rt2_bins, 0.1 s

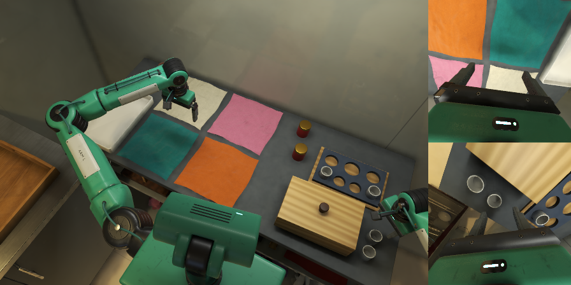R 504 -413 111, 4 -1 -100, 66 75 2, 60. L 544 384 187, 0 0 -100, 0 100 0, 110. Base. Camera -57 -93 1132, 48 27 -84, 48 -88 -1

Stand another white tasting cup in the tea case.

0 126 128 116 128 128 126 117 128 128 128 128 128 128 0 128 128 128
